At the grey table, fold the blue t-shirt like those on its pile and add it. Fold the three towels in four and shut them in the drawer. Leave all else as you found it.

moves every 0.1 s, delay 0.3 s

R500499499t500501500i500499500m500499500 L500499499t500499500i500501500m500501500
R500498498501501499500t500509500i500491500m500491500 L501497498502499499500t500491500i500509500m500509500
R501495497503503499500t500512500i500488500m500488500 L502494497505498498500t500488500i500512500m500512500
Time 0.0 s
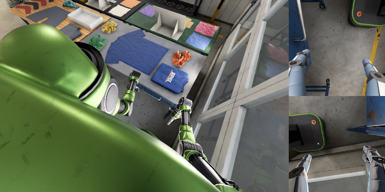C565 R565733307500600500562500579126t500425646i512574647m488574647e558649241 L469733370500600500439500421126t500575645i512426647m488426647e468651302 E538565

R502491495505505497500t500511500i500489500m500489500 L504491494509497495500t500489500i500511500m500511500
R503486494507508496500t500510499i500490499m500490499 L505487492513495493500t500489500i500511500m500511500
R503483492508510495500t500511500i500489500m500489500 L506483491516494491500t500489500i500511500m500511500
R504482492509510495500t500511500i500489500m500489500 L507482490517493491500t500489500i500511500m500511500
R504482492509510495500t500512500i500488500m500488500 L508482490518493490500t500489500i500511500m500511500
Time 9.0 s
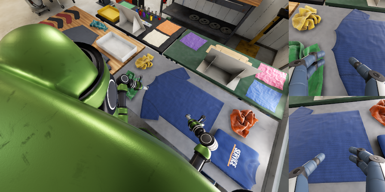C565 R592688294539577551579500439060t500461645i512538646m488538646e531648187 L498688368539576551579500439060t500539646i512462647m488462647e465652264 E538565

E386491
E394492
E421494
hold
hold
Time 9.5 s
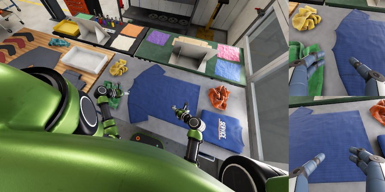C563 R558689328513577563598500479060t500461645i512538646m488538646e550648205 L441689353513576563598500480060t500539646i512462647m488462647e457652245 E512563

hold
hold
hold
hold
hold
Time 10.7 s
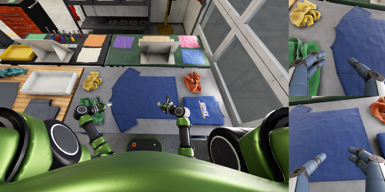C562 R541691337500580560600501499053t500465645i512535646m488535646e553649218 L423692336498581559600497507051t500535646i512466647m488466647e457652231 E500562

R525515492488504501500i500505501m500505501 L539518490486487494500i500495501m500495501
R525515492488503501500 L539518490486487494500
R526515493488503501500 L539519490486487493500t500501500
R526516493489504501500 L539519490486487493500
R526516492488504501500 L539519489486487493500
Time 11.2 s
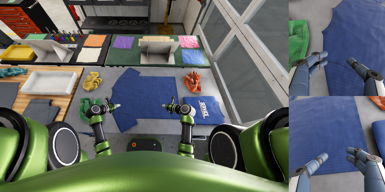C562 R551698334501589546600503494048t500467645i512532646m488532646e549651224 L439700332495591540596493527049t500534646i512468646m488468646e453650223 E500562

R526517490488504501500 L537520485486487494500
R525517489487504501500 L534521478486488495500
R523518486487504501500 L525521468487489496500
R520518484487503501500 L516520458489490497500
R518519482487503501500 L508519452491491498500
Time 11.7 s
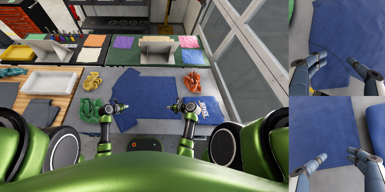C562 R562705330501595530599503488049t500466645i512533646m488533646e548652231 L455708327498598519588492547050t500534646i512467646m488467646e446650221 E500562

R516519482487503501500 L505519449493492499500
R515522483487503500500 L502520450493493499500
R513526485488502500500 L499520452494494500500
R510528490491501500500 L497519461496496500500
R506526494494501500500 L495516471
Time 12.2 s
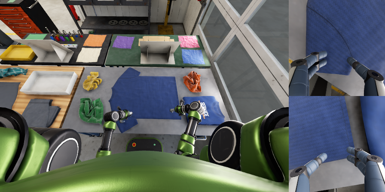C562 R571713323500599511598502483049t500466645i512533646m488533646e549653237 L461717308500600505580497559050t500534646i512467646m488467646e443646209 E500562

R503518497 L496510483
hold
hold
hold
hold
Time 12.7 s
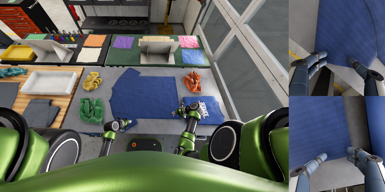C562 R574724319500600501598500481049t500466645i512533646m488533646e551654241 L460724295500600500578500563050t500534646i512467646m488467646e443642202 E500562

R499500499 L500500500
R499501499 L500501500
R500502499 L500502500
R500503500 L500503499
R500503500 L500503499
R500503500 L500503500
R500503500 L500503500
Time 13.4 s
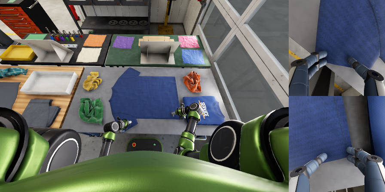C562 R574724319500600500598500481049t500466645i512533646m488533646e551654241 L460724295500600500578500563050t500534646i512467646m488467646e443642202 E500562

R500503500 L500504500
hold
L500502500
Rt500499500 Lm500500501
Ri500501501m500501500
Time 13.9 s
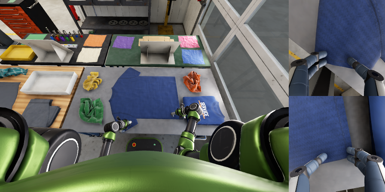C562 R574725320500600501598500481049t500466645i512532646m488533646e551654242 L460725295500600500578500563050t500534646i512467646m488467646e443642203 E500562

hold
Li500500501
Ri500502501
hold
Rt500499501
Rt500503501i500497501m500496501 Lt500496500i500504500m500504500
R499503500t500505500i500495500m500495500 L501502500t500495500i500505500m500505500
R497503500t500505500 L502503501t500495500i500506500
R496503500t500506500i500495500m500494500 L503502502t500495500i500505500m500505500
R496502500t500505500i500495500m500495500 L503502502t500495500i500505500m500505500
R496502500t500505500m500495500 L503502502t500495500i500505500m500505500
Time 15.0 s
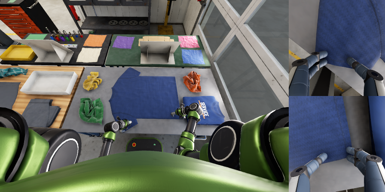C562 R574725320500600501598500481045t500468646i512530647m488530647e551654242 L460725295500600500578500563044t500531646i512470647m488470647e442642203 E500562

R496503500t500505500i500496500m500495500 L503502502t500495500i500505500m500505500
R496503500t500505500i500496500m500495500 L503503502t500495500i500505500m500505500
R496502500t500505500i500496500m500495500 L503503502t500495500i500505500m500504500
R496502500t500505500i500496500m500495500 L503502502t500495500i500505500m500504500
R496503500t500505500i500496500m500495500 L503502502t500495500i500505500m500504500
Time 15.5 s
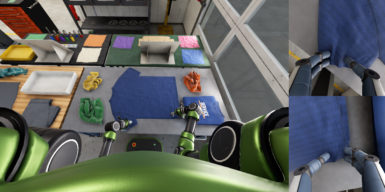C562 R572725320500600501598500481032t500475645i512525646m488523647e551654241 L462725296500600500578500563032t500525646i512477647m488476646e441643203 E500562

R496503500t500505500i500496500m500495500 L503502502t500495500i500505500m500504500
R496502500t500505500i500496500m500495500 L503503502t500495500i500505500m500504500
R496502500t500505500i500496501m500495500 L503503501t500495500i500505500m500504501
R497502500t500504500i500496501m500495500 L503502501t500495500i500505500
R497503500t500504500i500496500m500495500 L503503501t500496500i500504500m500504500
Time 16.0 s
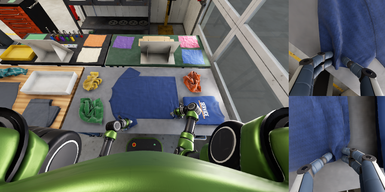C562 R571725320500600501598500481020t500481645i512519646m488516647e551654240 L463725297500600500578500563018t500518645i512483646m488482646e440643205 E500562

R496503500t500505500i500495500m500495500 L503503502t500496500i500504500m500504500
R496503500i500495500m500495500 L503502502t500496500i500504500m500504500
R496502500t500504500m500495500 L502502502t500496500i500504500m500504500
Rt500504500i500496500m500495500 Lt500496500i500504500
R498503500t500504500i500495500m500494500 L501503501t500496500i500504500m500504500
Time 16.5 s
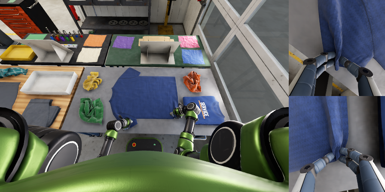C562 R569725321500600501598500481008t500487645i512514646m488510647e551654240 L464725298500600500578500563006t500512645i512489646m488488646e439644206 E500562

Rt500505500m500494499 Lt500496500i500505500
R499503499t500500499i500495500m500498499 L500503500t500501500i500505500m500504500
Rt500500499i500494500 L500502500t500501500i500501500m500505500
R500503499
Ri500496499 Lm500506500
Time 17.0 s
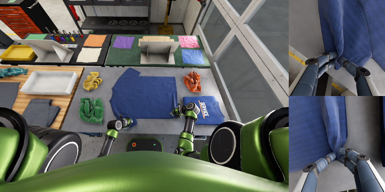C562 R568725321500600501598500481002t500490646i512510647m488507648e551654240 L465725299500600500578500563001t500509646i512492647m488490647e438644206 E500562

Rt500509496i500493496m500492496 Lm500506500
R499502499t500518491i500487493m500485493 Lm500506500
Rt500525486i500481490m500480490 Lt500493498i500506498m500505498
Ri500482491 Lt500483492i500513494m500511494
Lt500475486i500520490m500518489
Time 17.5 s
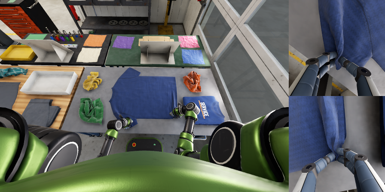C562 R568725321500600501598500481000t500489645i512506646m488506646e551654240 L465725299500600500578500563001t500511646i512492647m488495647e438644206 E500562

Ri500483491 Lt500474485i500520490m500520489
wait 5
R500498501 L499497502
R500494502499500500500 L499490505
R500488504t500522488 L500481510
R501484505 L500474514
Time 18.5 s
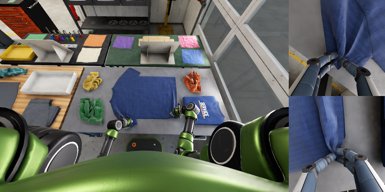C562 R568725321500600501598500481000t500491644i512505646m488505646e551654240 L465725299500600500578500563000t500509645i512495646m488495646e438644206 E500562

R501481506 L500470516
R501481507 L500469517
R500482509499500500500 L500471520499500500500
R500484511 L500474524
R500487513498501500500 L500477528498500500500
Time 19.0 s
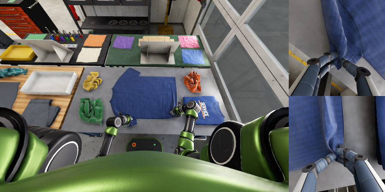C562 R568720322500600500598500481000t500491644i512505646m488504646e552654241 L465716303500600500578500563000t500509645i512495646m488495646e439645209 E500562

R501489515498502500500 L500479530
R501489516498503500500 L501481531498500500500
R501490516 L501482531
R501489516499502500500 L501482531498500500500
R501490515498502500500 L500482531
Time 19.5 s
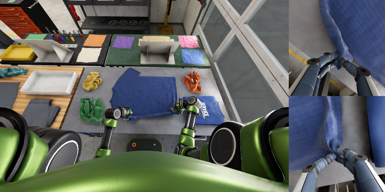C562 R569714328500600498598499479000t500491644i512505646m488504646e554654246 L465706314500600498578501563000t500509645i512495646m488495646e442650220 E500562

R501490515498502500500 L500482531498500500500
R501491515498503500500 L500484532
R500493516498503500500 L501488533498500500500
R500495517497503500500 L501492534497500500500
R500498517497502500500 L501497535496500500500
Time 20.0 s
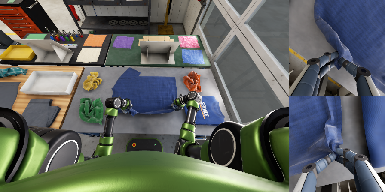C562 R569710334500600495597499476000t500491644i512505646m488504646e557654253 L465698328500600495578503563000t500509645i512495646m488495646e444653236 E500562

R501501517496502500500 L501501535496500500500
R501503516496502500500 L501504535496500500500
R501503516495502500500 L501506535495500500500
R500504516495502500500 L501506535495500500500
R500503516495502500500 L501506535496500500500
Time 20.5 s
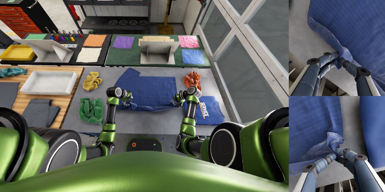C562 R569709342500599490596497473000t500491644i512505646m488504646e559653261 L465697342500600490578506562000t500509645i512495646m488495646e445654253 E500562

R500504517496502500500 L501506535496500500500
R501504516496502500500 L501507535496500500500
R501505515495502500500 L501509534496500500500
R500506515495502500500 L501512532496500500500
R500508514495501500500 L501517530497499500500
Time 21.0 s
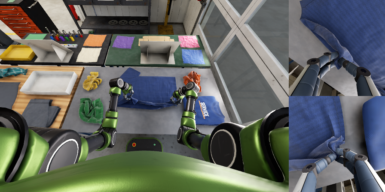C562 R569711348500598483595495470000t500491644i512505646m488504646e562651271 L466700357500599483578511562000t500509645i512495646m488495646e446651272 E500562

R500510512496501500500 L501521527498500500500
R500511511496500500500 L501524525498500500500
R500512510496500500500 L501525524498500500500
R500512510496500500500 L501525524
R500512510496500500500 L501525523499500500500
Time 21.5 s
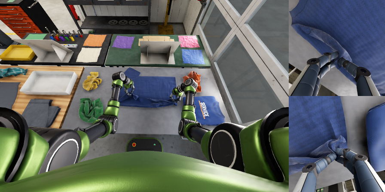C562 R570714354499597476595493469000t500491644i512505646m488504646e564648280 L466706370500597477578514561000t500509645i512495646m488495646e447645287 E500562

R500510509497500500500 L501521520499500500500
R500508506497500500500 L501516515
R499504503 L500509508
hold
hold
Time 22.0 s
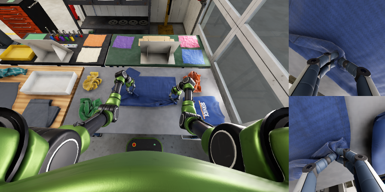C562 R570719359499595470595491469000t500491644i512505646m488504646e566644289 L467717380500597474578516561000t500509645i512495646m488495646e448637301 E500562

hold
hold
R500500499
L500499496
L499498489500500501500
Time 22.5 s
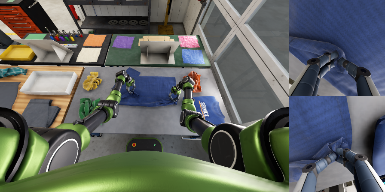C562 R570720359499595468595491469000t500491644i512505646m488504646e566643290 L467719382500597474578516561000t500509645i512495646m488495646e448636303 E500562

L498498483
L498497479
L499497482
L499498488
L499499495499500500500
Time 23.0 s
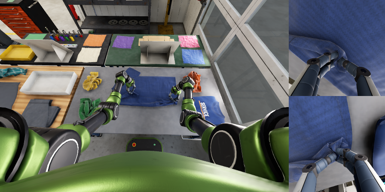C562 R570720359499595468595491469000t500491644i512505646m488504646e566643290 L466718378499597474578517561000t500509645i512495646m488495646e448640297 E500562

hold
hold
hold
hold
hold
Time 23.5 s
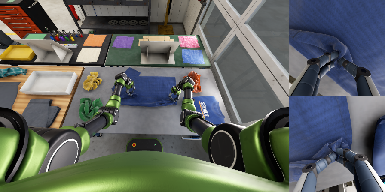C562 R570720359499595468595491469000t500491644i512505646m488504646e566643290 L466718375499596474578517561000t500509645i512495646m488495646e448641295 E500562

hold
hold
L500499499
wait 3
Lt500480488i500514492m500515491
Lt500497496i500498498m500498497
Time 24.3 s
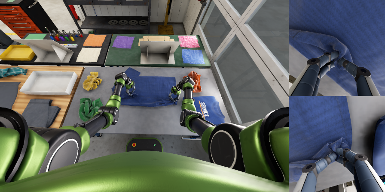C562 R570720359499595468595491469000t500491644i512505646m488504646e566643290 L466718375499596474578517561000t500509645i512495646m488495646e448641295 E500562

Lt500518500i500480500m500481500
Lt500525501i500473501m500474501
Lt500527502i500473501m500473501
Lt500515501i500484501m500484501
Lt500505500i500494500m500493500
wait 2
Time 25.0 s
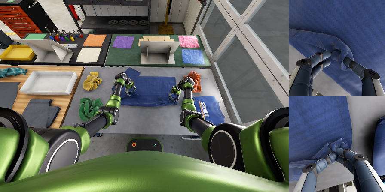C562 R570720359499595468595491469000t500491644i512505646m488504646e566643290 L466718375499596474578517561045t500532645i512470646m488470647e448641295 E500562

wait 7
L499499501501500500500
L498498505
L497497511502500500500
L496496518503500499500
L496494522505500499500
L495491524506500500500
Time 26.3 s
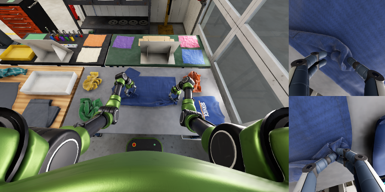C562 R570720359499595469595491469000t500491644i512505646m488504646e566643290 L466718377499597475578517561051t500534645i512467647m488467647e448640296 E500562

L494487520507499500500
L492482517508497500500
L491479512509496500500
L490477510509496500500
L490476509509496500500
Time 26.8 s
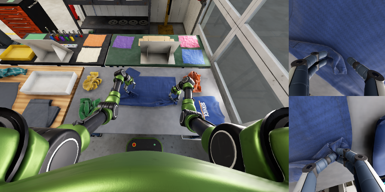C562 R570720359499595468595491469000t500491644i512505646m488504646e566643290 L464714386500598483577511563051t500534645i512467647m488467647e447638300 E500562

L490476509509496500500
L491478509509497500500
L493482507507498500500
L495487505505498500500
hold
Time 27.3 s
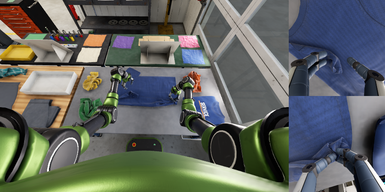C562 R570720359499595468595491469000t500491644i512505646m488504646e566643290 L460704391500600496573503568051t500534645i512467647m488467647e445641295 E500562

hold
hold
hold
R500495495502500500500
R499491489505499500500
R499485481508498500500
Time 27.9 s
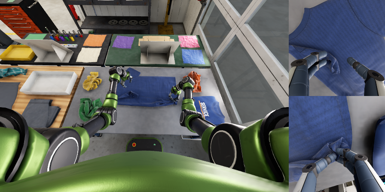C562 R570720359499595468595491469000t500491644i512505646m488504646e566643290 L458701393500600500572500569051t500534645i512467647m488467647e445642294 E500562

R499481474510498500500
R499481469511497500500
R499483466511497500500
R499488465510497500500
R499492464509497500500
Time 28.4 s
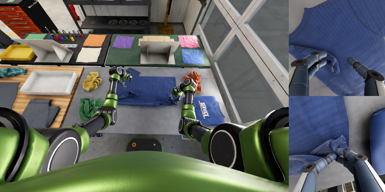C562 R570715352500598479595494471000t500491644i512505646m488504646e563650276 L458701393500600500572500569051t500534645i512467647m488467647e445642294 E500562

R499496463508497500500
R498499463507496500500
R498504464506496500500
R498509465505496500500
R498514466504496500500
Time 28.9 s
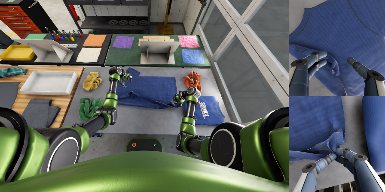C562 R569711338500600493597498475000t500491644i512505646m488504646e558654255 L458701393500600500572500569051t500534645i512467647m488467647e445642294 E500562

R499516467503497500500
R499519469502497500500
R499521472502498500500
R499520478
R499517484
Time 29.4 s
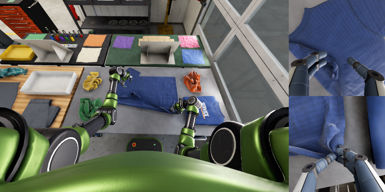C562 R569717324500600499598500480000t500491644i512505646m488504646e552654242 L459701393500600500572500569051t500534645i512467647m488467647e445642294 E500562

R500510491
R500505495
hold
hold
R500500499
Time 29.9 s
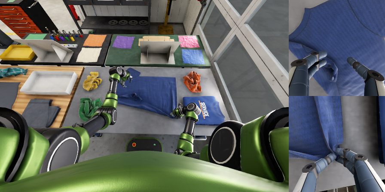C562 R569723318500600500598500481000t500491644i512505646m488504646e550653237 L459701393500600500572500569051t500534645i512467647m488467647e445642294 E500562

hold
hold
R500500499
R500501499
hold
hold
R500501499
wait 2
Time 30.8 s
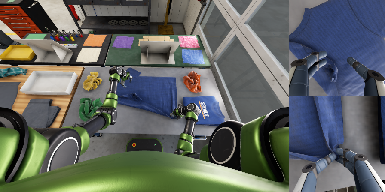C562 R569724318500600500598500481000t500491644i512505646m488504646e550653237 L459701393500600500572500569051t500534645i512467647m488467647e445642294 E500562

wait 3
R501499499t500513493i500492495m500492495
R502499499t500493500i500511500m500512500
R504499499t500477502i500525501m500527501
R504500498t500472502i500524501m500527501
R504500498t500476501i500523501m500522501
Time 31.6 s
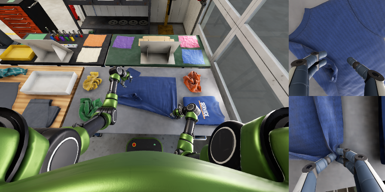C562 R569724318500600500598500481000t500491643i512507645m488506645e550653237 L459701393500600500572500569051t500534645i512467647m488467647e445642294 E500562

R504500498t500490500i500512500
R504499498t500498500i500506500m500504500
R504499498
R504500498
R504501499
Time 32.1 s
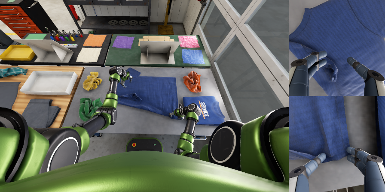C562 R571724318500600500598500481053t500464645i512534646m488534647e550653238 L459701393500600500572500569051t500534645i512467647m488467647e445642294 E500562

R504502499
R504502499
R504502498
R504502498
R504501498
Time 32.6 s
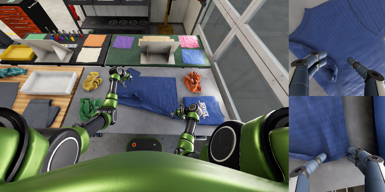C562 R572725317500600500598500481052t500465646i512534646m488534647e550654238 L459701393500600500572500569051t500534645i512467647m488467647e445642294 E500562

R504501498
R504501498t500501500
R504501498
hold
Ri500501501
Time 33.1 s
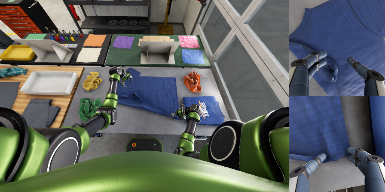C562 R574725317500600500598500481052t500464646i512534646m488534647e550654239 L459701393500600500572500569051t500534645i512467647m488467647e445642294 E500562

hold
Rt500502500
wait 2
R502496499500503500500t500508500i500493500m500492500
R503491499500507500500t500504499i500497499m500497499 L500499499
R505487499500513500500t500514497i500489498m500489498
R505485499500517500500t500523492i500481495m500482495
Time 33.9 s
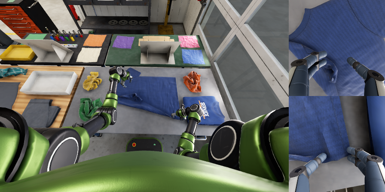C562 R575725317500600500598500480050t500466646i512532647m488533647e550654239 L459701393500600500572500569051t500534645i512467647m488467647e445642294 E500562

R505488499500520500500t500525491i500480494m500480494
R504492499500521500500t500520493i500483495m500483495
R503496500500518500500t500488506i500508504m500507504
R501498500500512500500
hold
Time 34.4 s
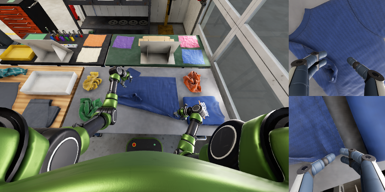C562 R577720317500600500591500458000t500493637i512511641m488511641e548653236 L458701393500600500572500569051t500534645i512467647m488467647e445642294 E500562

hold
hold
R500499499500504500500
R500499500500508500500
R500499500500513500500
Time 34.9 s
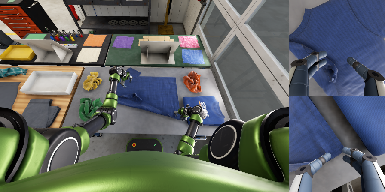C562 R577720317500600500586500448030t500476645i512523647m488522647e547653235 L458701393500600500572500569051t500534645i512467647m488467647e445642294 E500562

R500499500501517500500
R499499500501520500500
R499500500500522500500
R499500501500522500500
R500499501500522500500
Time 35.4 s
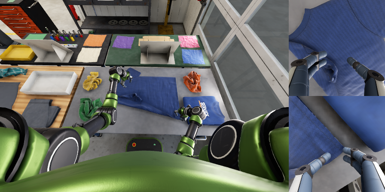C562 R577720317500600500574500433030t500476645i512523647m488523647e546652232 L458701393500600500572500569051t500534645i512467647m488467647e445642294 E500562

R500499500501522500500
R500500500501522500500
R500502500501522500500
R499505500500522500500
R499507501500522499500
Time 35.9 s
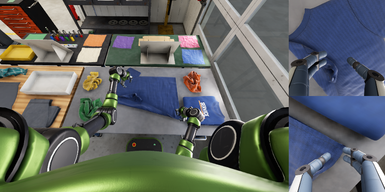C562 R577720318500600500549500413030t500476645i512523647m488523647e544651228 L458701393500600500572500569051t500534645i512467647m488467647e445642294 E500562

R499508501500521499500
R500507501501518499500
R500506500501514500500
hold
R499502499
